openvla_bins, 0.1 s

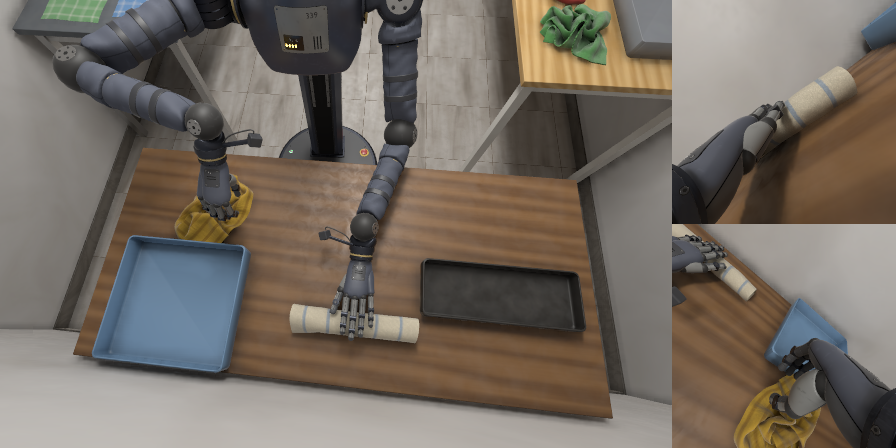R -256 -54 803, 4 27 96, -10 96 -27, 36, tips 15 21 125, 21 72 125, 4 73 125, -12 73 122, -27 75 109. L 38 223 860, -4 79 62, 12 -61 78, 30, tips 55 -104 74, 27 -143 97, 4 -154 102, -18 -144 99, -40 -123 85. Base. Camera 877, -3 -32 -95

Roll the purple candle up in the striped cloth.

128 128 128 128 128 128 96 128 128 128 128 128 128 128 128 128 128 128 128 128 128 128 127 132 126 128 128 128 79 128 128 128 128 128 128 128 128 128 128 128 127 128 128 128 128 128 128
